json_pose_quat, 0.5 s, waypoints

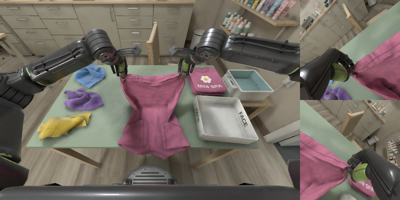R 529 -156 164, 0 -1 -100, 100 6 0, 0, tips 18 46 121, 23 61 126, 3 58 126, -13 53 121, -28 55 110. L 527 126 163, 0 0 -100, -100 2 0, 0, tips 18 -48 121, 23 -60 126, 4 -54 124, -12 -52 122, -28 -54 109. Base. Head 0 52. Camera 98 -1 521, 62 0 -79, 0 -100 0
{"right": {"position": [0.529, -0.156, 0.164], "rotation": [0.001, 0.684, 0.729, -0.004], "gripper": 0.000, "thumb": [0.018, 0.046, 0.121], "index": [0.023, 0.061, 0.126], "middle": [0.003, 0.058, 0.126], "ring": [-0.013, 0.053, 0.121], "little": [-0.028, 0.055, 0.110]}, "left": {"position": [0.527, 0.126, 0.163], "rotation": [0.001, 0.702, -0.713, -0.002], "gripper": 0.000, "thumb": [0.018, -0.048, 0.121], "index": [0.023, -0.060, 0.126], "middle": [0.004, -0.054, 0.124], "ring": [-0.012, -0.052, 0.122], "little": [-0.028, -0.054, 0.109]}, "base": [0.000, 0.000, 0.000], "head": [-0.001, 0.906]}

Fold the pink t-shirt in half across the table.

{"right": {"position": [0.579, -0.153, 0.127], "rotation": [0.002, 0.707, 0.707, -0.003], "thumb": [0.019, 0.069, 0.109], "index": [0.020, 0.041, 0.118], "middle": [0.004, 0.048, 0.121]}, "left": {"position": [0.579, 0.129, 0.128], "rotation": [0.001, 0.701, -0.713, -0.002], "thumb": [0.019, -0.069, 0.109], "index": [0.020, -0.040, 0.118], "middle": [0.005, -0.047, 0.120]}}
